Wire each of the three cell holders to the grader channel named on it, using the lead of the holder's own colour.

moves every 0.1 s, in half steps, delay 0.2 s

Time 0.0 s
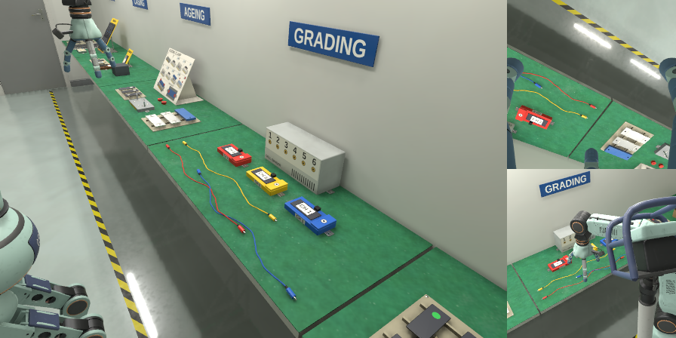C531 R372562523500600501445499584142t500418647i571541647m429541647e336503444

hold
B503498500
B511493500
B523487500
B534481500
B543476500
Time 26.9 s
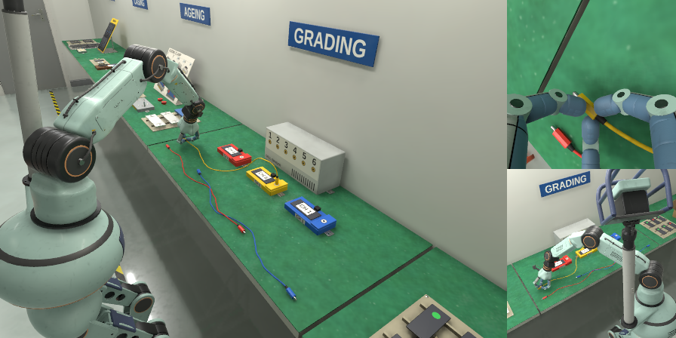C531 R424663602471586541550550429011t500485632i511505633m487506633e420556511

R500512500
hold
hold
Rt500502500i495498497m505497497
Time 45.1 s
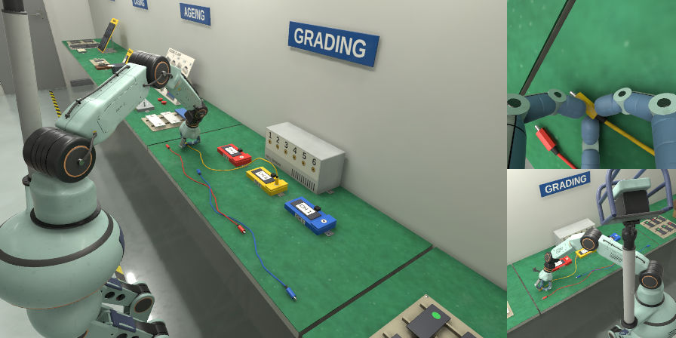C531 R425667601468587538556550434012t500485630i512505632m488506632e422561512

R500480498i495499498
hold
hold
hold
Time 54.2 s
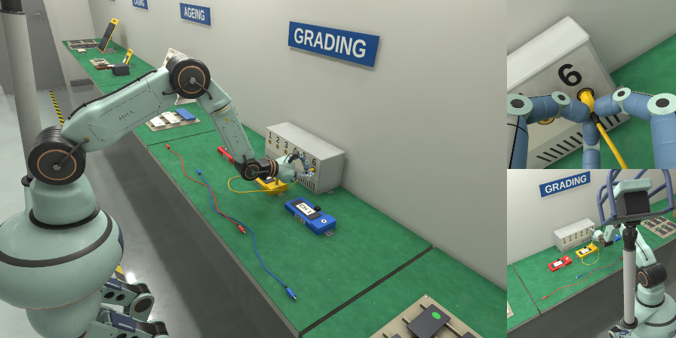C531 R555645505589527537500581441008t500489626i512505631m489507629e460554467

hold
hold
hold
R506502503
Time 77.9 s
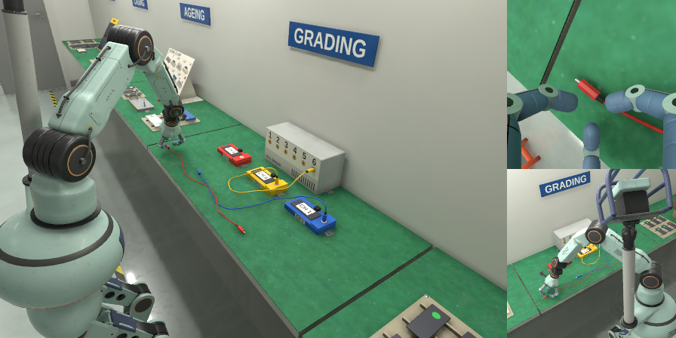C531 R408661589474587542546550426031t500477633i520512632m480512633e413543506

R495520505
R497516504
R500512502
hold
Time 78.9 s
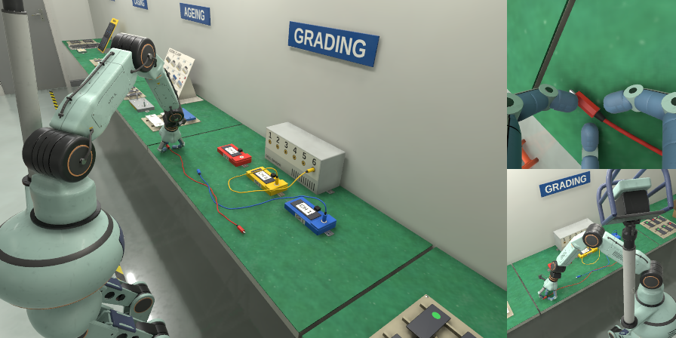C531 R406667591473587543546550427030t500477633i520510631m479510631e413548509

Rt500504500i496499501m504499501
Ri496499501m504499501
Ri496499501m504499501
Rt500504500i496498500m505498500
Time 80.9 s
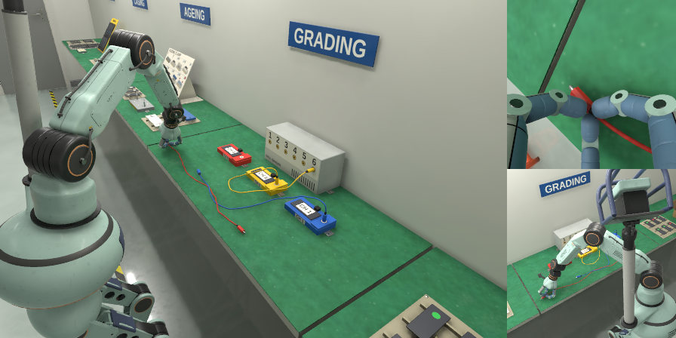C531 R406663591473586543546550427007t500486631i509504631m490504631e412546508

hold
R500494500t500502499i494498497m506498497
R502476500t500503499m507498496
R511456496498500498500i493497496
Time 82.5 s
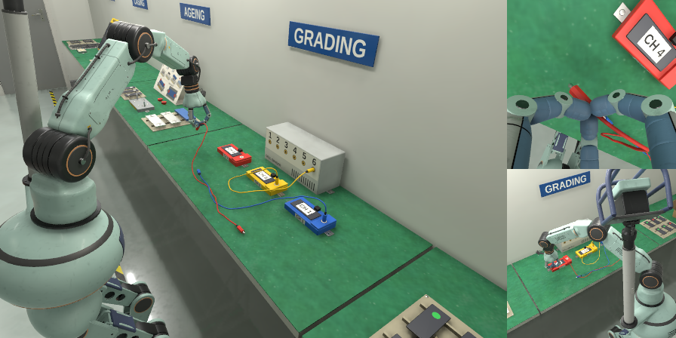C531 R449633576516599493568484428002t500491630i509502633m491502633e414539502

R598510465465488467500t500502499
R598514465467488468500
R596520464471488470500i491497494
R594528464472490475500
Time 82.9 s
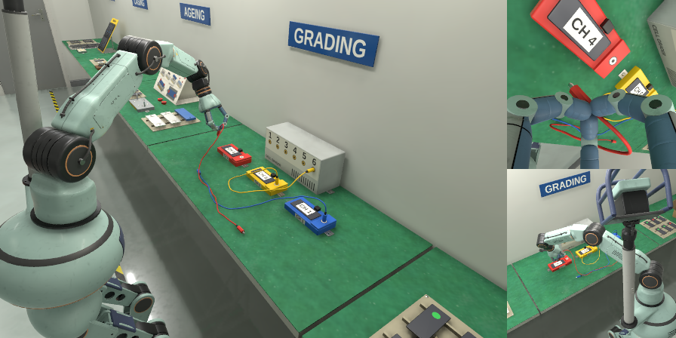C531 R471634567540587472565451443002t500491630i509502633m491502633e418550508

R581540470477492480500
R559550476482494485500
R528550489490494490500
R509542495
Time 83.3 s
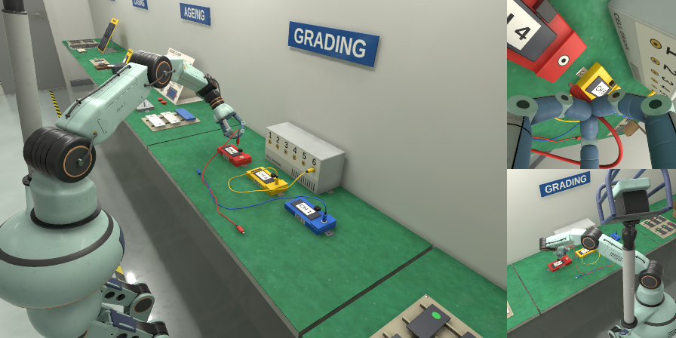C531 R490640560556573460558431457002t500491630i509502633m491502633e423561511

R500524500
hold
hold
hold
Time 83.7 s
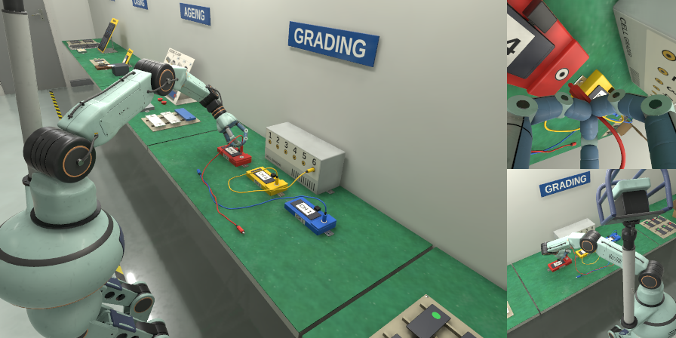C531 R492647559559569459557428460002t500491630i509502633m491502633e424567513

R500508500
R502514500
R502516500
R500514500
R500512500
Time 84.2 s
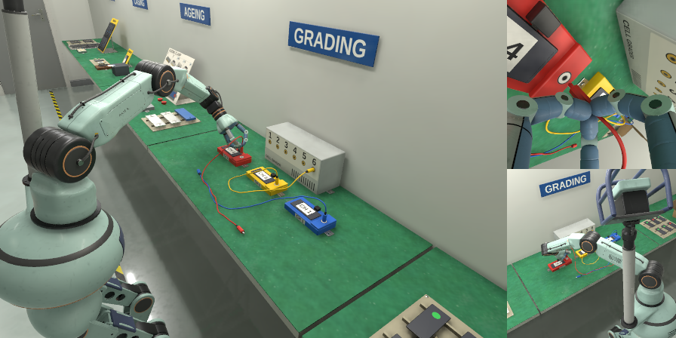C531 R493649560559570459557428460002t500491630i509502633m491502633e425568513

R500510500502500502500
R500506500506500509500
R500502498511500516500
R500502498513500521500
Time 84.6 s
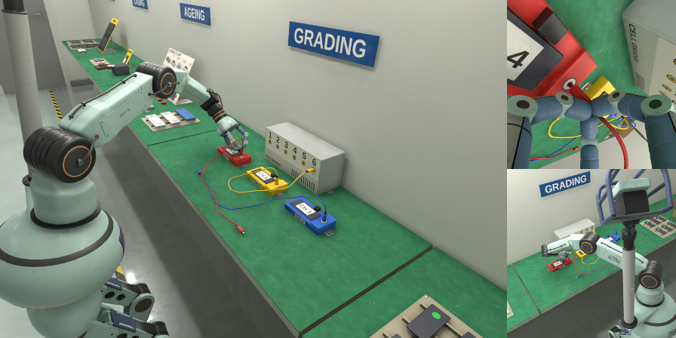C531 R493651560558571460558429459002t500491630i509502633m491502633e425570514

R500502500515502521500t500502500m509497494
R500504500515502521500
R502504500515500521500
R502504500515500521500i490497494
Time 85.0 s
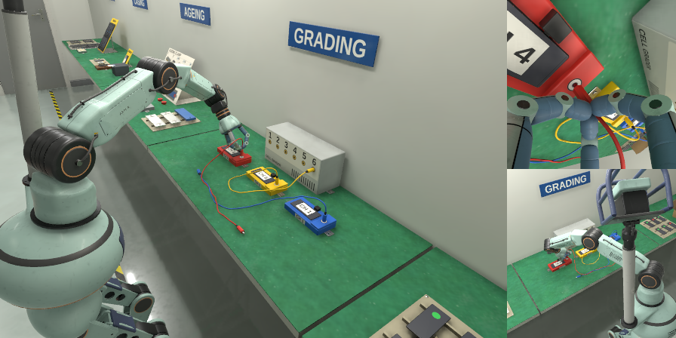C531 R492652560547582467567443453002t500492630i509502633m491502633e428565510

R500506498513500519500m510497494
R500510500510500514500
R500512500
R498512500
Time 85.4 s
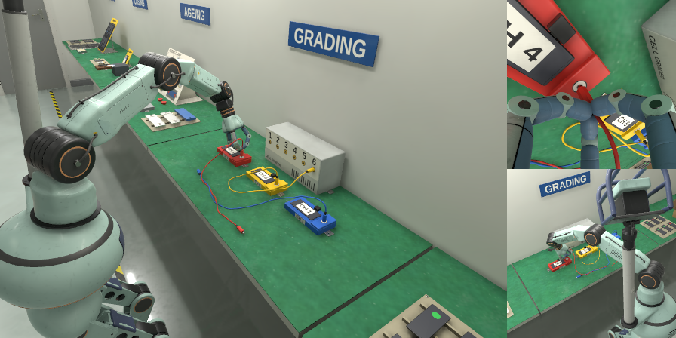C531 R492652560535590476574457448002t500492631i509503634m491503633e431561507

hold
hold
hold
R500512498
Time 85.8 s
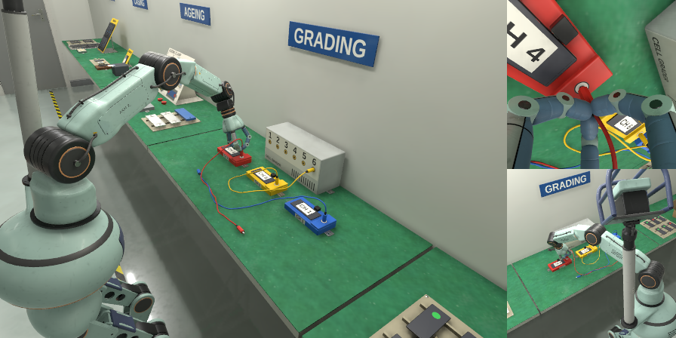C531 R492653560534591477574459447002t500492631i509503634m491503634e432561506

R500516498500500500500t500505497i486494490m514494490
R502518498t500509493i480491484m519491484
R502522498i479490483m520491483
R502524498t500509493
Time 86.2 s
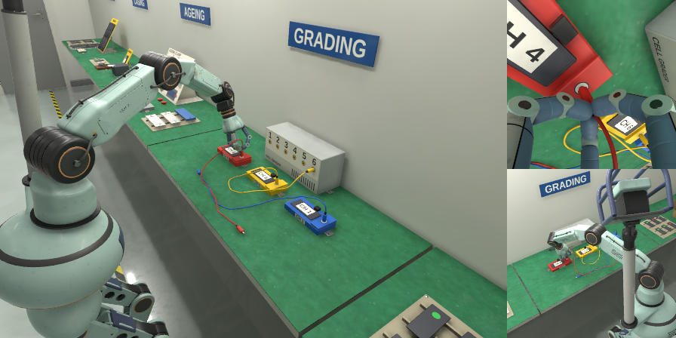C531 R492653560534591477574459447002t500492631i509503633m491503633e432560506

R500520498m521491483
hold
hold
R500508498
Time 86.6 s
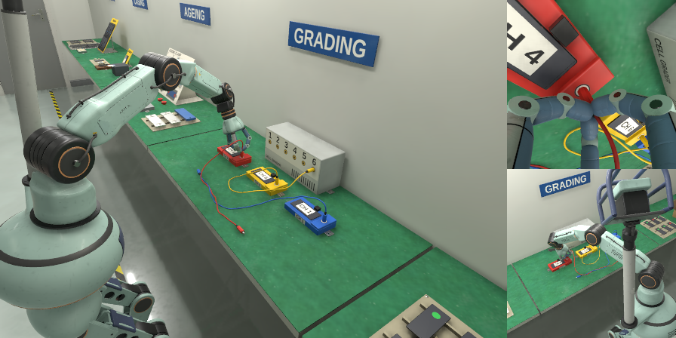C531 R492654560534591477574459447002t500493630i509503633m491503633e432561506

R500498498500500500500
R500496498
hold
Rt500506496i483493487m517493487
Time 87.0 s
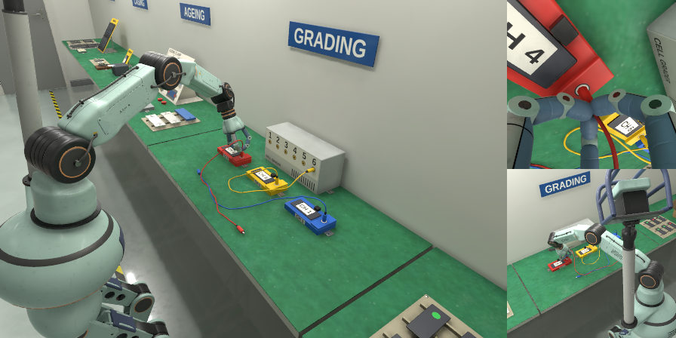C531 R492654559534591477574459447001t500493630i509502634m491502634e432560506

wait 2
Ri484494488m516494488
Rt500499498i492499492m508499492
Rt500489502i504506497m496506497
Rt500485502i511510498m489510498
Rt500486503i512510500m488511500
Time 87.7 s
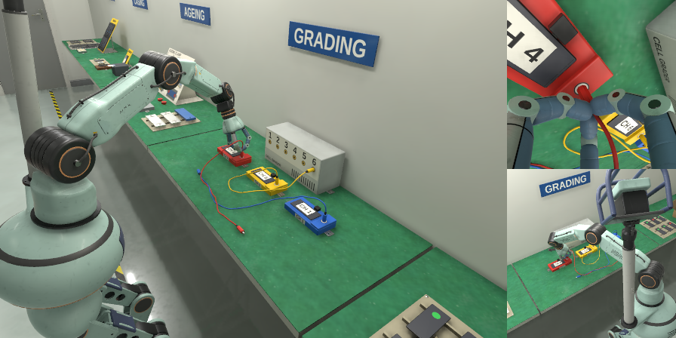C531 R492653559534591477574459447001t500492631i509502634m491502634e432560506

Rt500493501m490507501
Rm496502501
Ri501500501
R497496504
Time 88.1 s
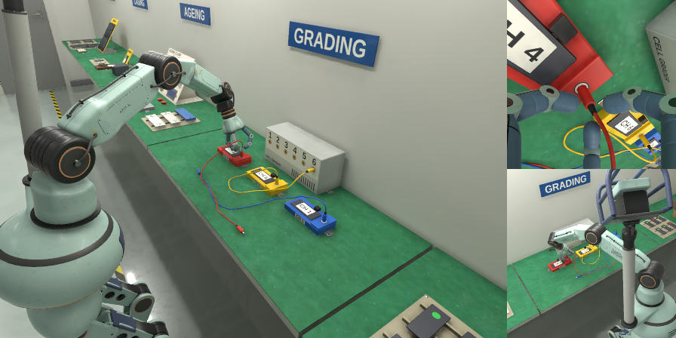C531 R492653559534591477574459447029t500477633i519511632m481512632e432560506

R488480510i499500500
R477462516502502502500
R466440522509508506500
R454430516516514513500
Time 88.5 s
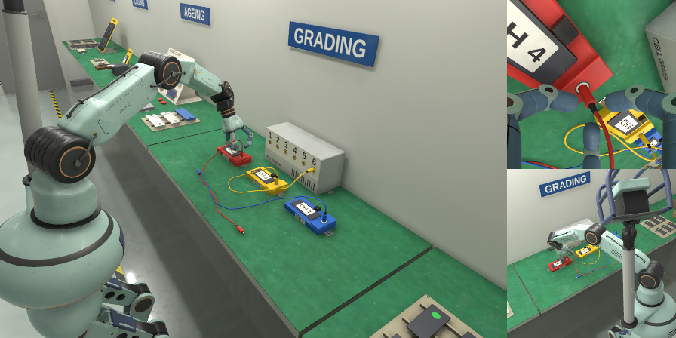C531 R491652560534591477574459447031t500477633i521512633m480512633e431559506

R443436490525520519500
R437456456532524524500
R438476428536528529500
R440492412537530531500
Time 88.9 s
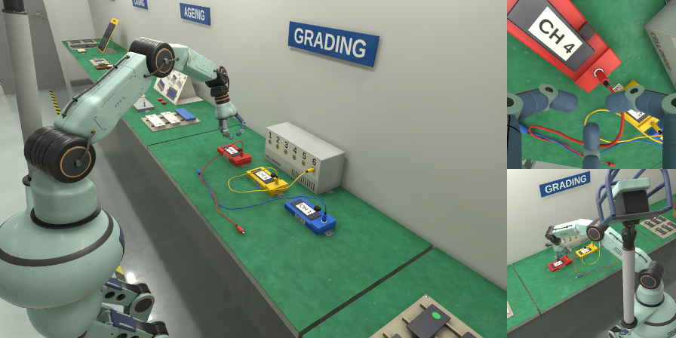C531 R481639562525596486572472436030t500477633i520512633m480512633e427547501

R439502406541530532500
R439506406541532534500
R443514409537530531500
R448526418534526528500
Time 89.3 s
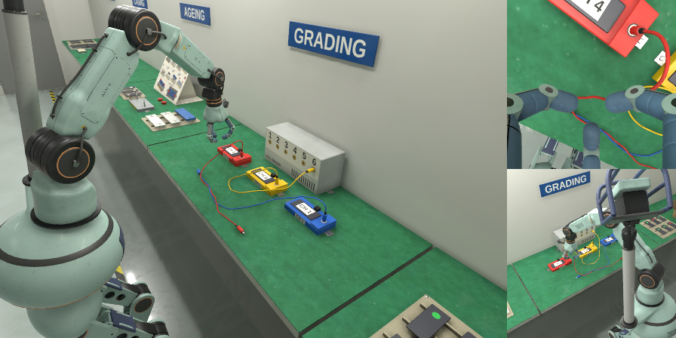C531 R467636546503599511559507419030t500477633i520512633m480512633e424525481

R455542431528522523500
R464552451523520518500
R474560475520516516500
R483564493514512513500
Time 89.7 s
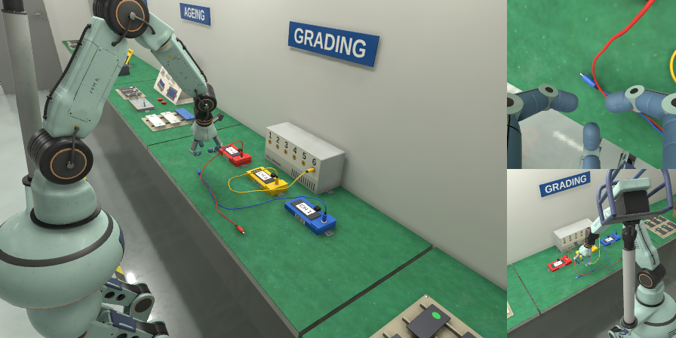C531 R456641530489593536538538416030t500477633i520512633m480512633e424517468

R491556506507506507500
R494540509504502503500
R497520506
hold
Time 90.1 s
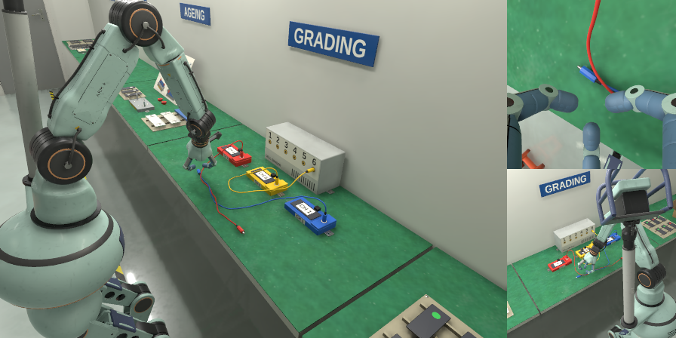C531 R452654527484587547527549417030t500477633i520512633m480512633e431523471

R500500500
hold
R499500506
R494496521
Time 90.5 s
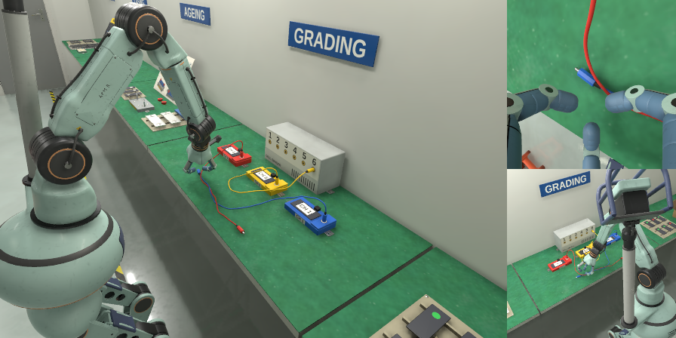C531 R451656528484587548526550418030t500477633i520512633m480512633e432525472

R489492539500498500500
R485490552500496500500
R484492558500496498500
R484492558500496498500
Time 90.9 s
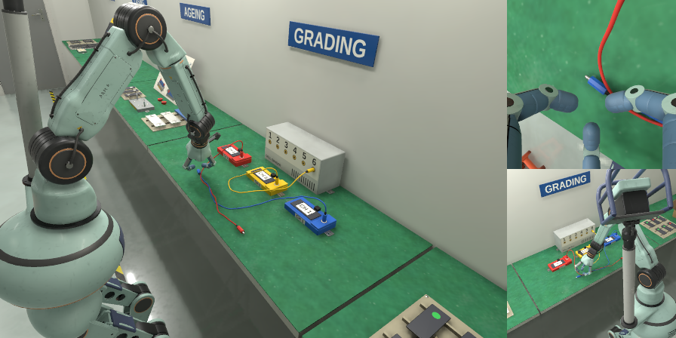C531 R450655534484587547527550418030t500477633i520512633m480512633e431525474

R484494558
R484500558
R485510552
R489530539
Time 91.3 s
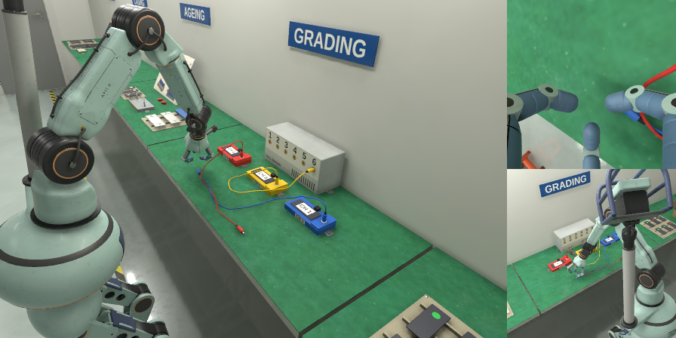C531 R446654546483587547530550418030t500477633i520512633m480512633e428527479

R494546521502498500500
R499550508
R502542500500500500500
R500532498
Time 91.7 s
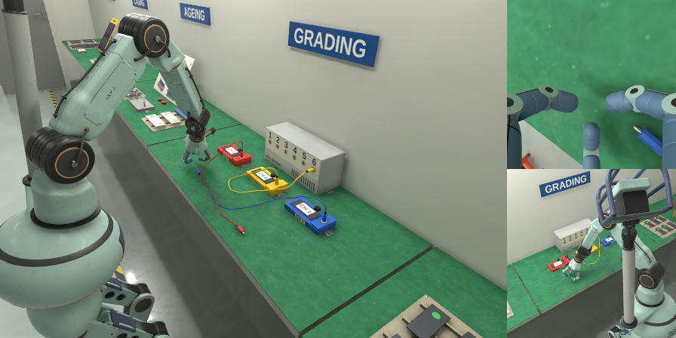C531 R444661554483587547530550419030t500477633i520512633m480512633e429532486

R501522494
R508512479
R513504464
R514502458i501502501
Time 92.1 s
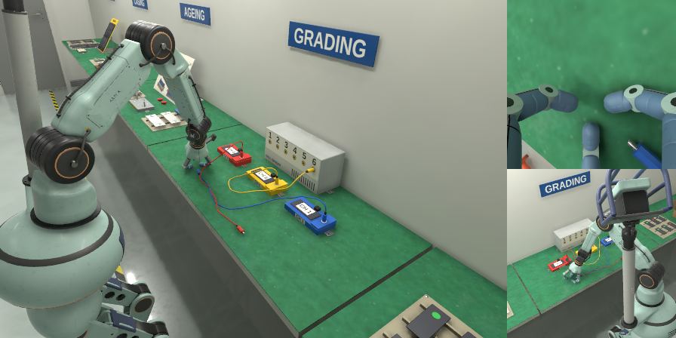C531 R444667553483587547530550419029t500477633i520510632m480510632e432537489

R516502458i501503502m499503501
R515502462i502503502
R513502462i502504502m499504501
R511502463
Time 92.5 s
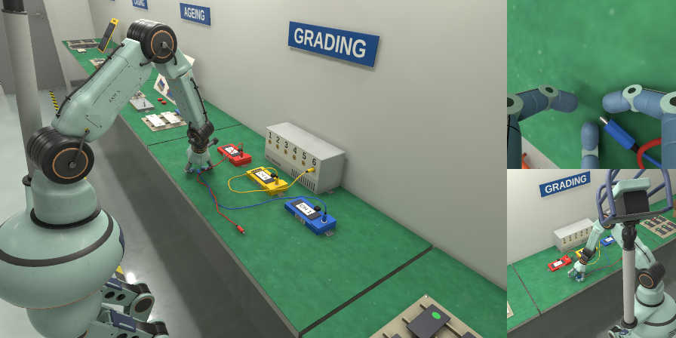C531 R447667544483587547530550419028t500477633i519510632m480510632e434536485

R512502468i502505502m499505502
R508504475
R507504483i502505502
R504506491
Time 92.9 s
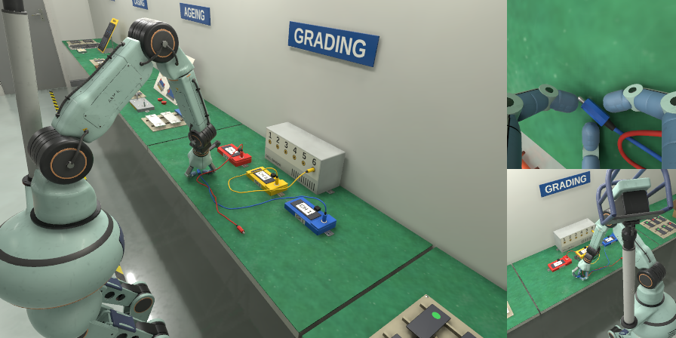C531 R450667538483587547530550419029t500477633i520510632m480511632e436535482

R501508496i502506502m498505502
hold
Ri502507503m498506503
Ri502508503
Rm498507503
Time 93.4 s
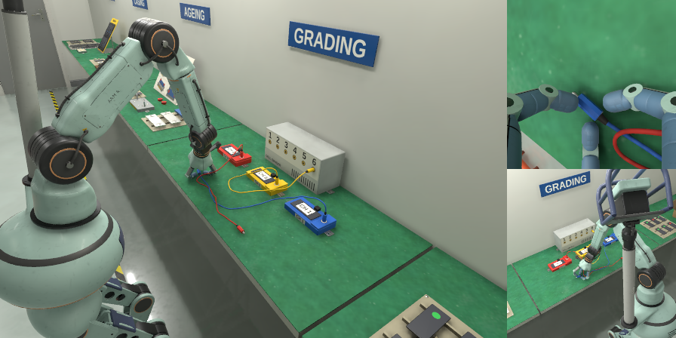C531 R450667536483587547530550419029t500477633i520510632m480510632e437534481

Rt500505500i496502502m503501502
R501508496500502500500i496500501m504500501
R500510498500504500500t500505500m504499501
R500508500t500504500i495500501m505500501
Ri495500500m505500500
Ri495500500m505499500
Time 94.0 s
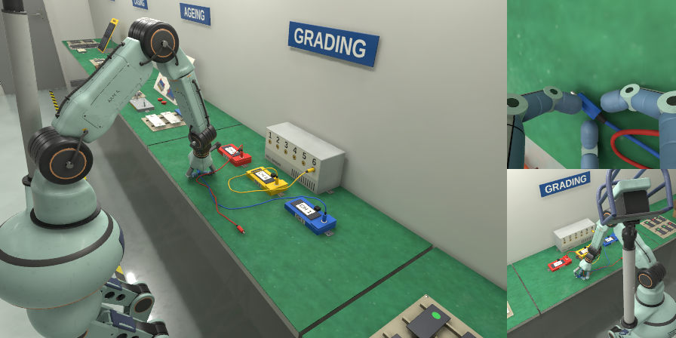C531 R450668536484587547529550418023t500481632i518508632m482508632e437534481

Rt500503501i495499500m505499500
Ri496498500m504498500
Ri496498500m499501500
Rt500502501i500501500
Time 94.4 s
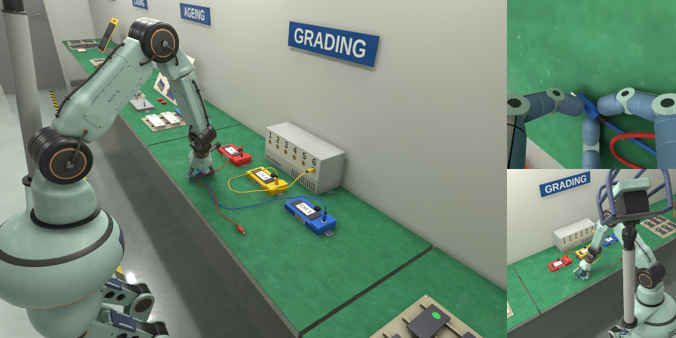C531 R450668536484587547529550418015t500484631i513507632m487507632e437534481

Rt500503502
hold
Rt500499501i496498498m503499499
Rt500499500i494496496m506497497
R498508500
R498498500
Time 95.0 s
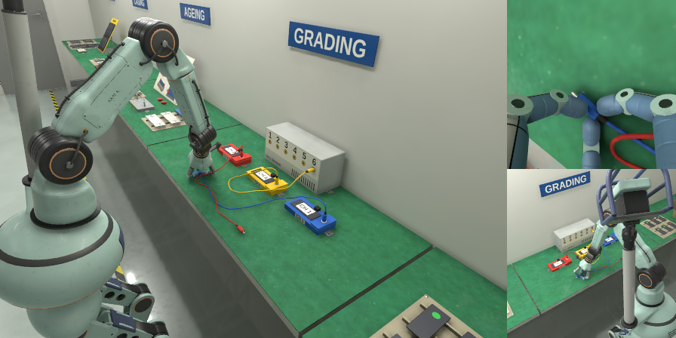C531 R450667536484587547529550419013t500487631i513507633m486508632e437534481

R500490502t500501501
R500480500
R500478498i495499498
R500486498t500501500i495499498
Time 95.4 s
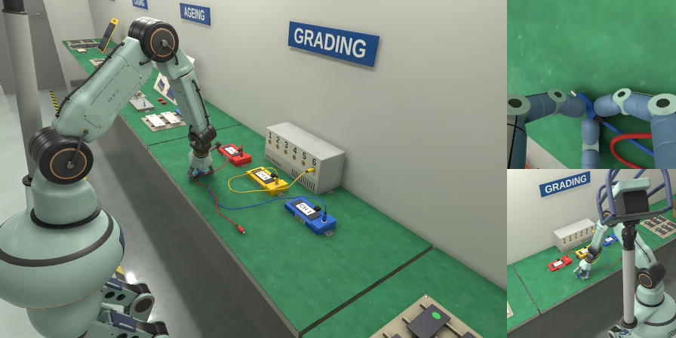C531 R450667536484587547529550418011t500485630i512505632m487506632e436534480

hold
hold
Rt500501500
hold
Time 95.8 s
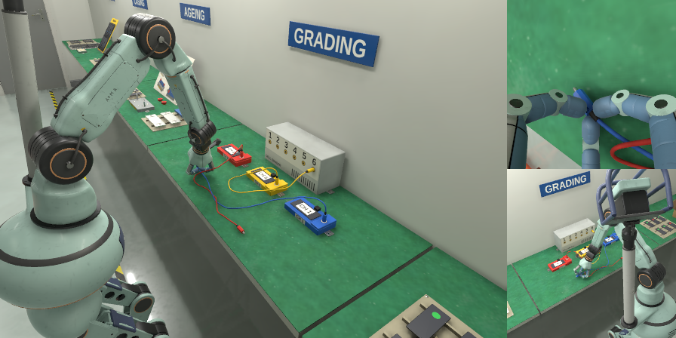C531 R450664536484587547529550418009t500486631i510505632m489506631e435532479

hold
Rt500501500i495498498m504499499
Rt500501500m504499499
Rt500501500
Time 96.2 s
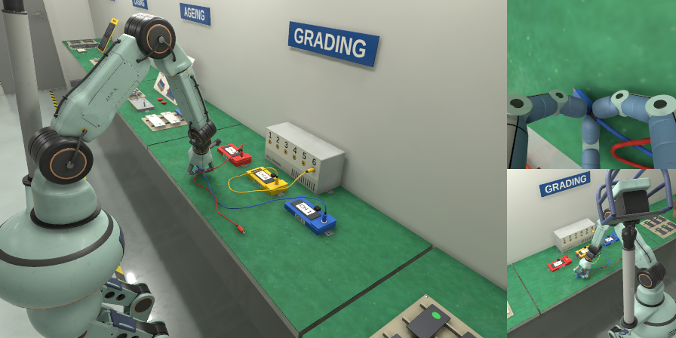C531 R450664536484587547529550418008t500487631i509505631m489506631e435532479

R500490500t500503499i494498496m505498497
R502470500502500498500i494497496m506497496
R504454501503488492500t500503499
R510448502503468480500t500501500i495498498m505498498
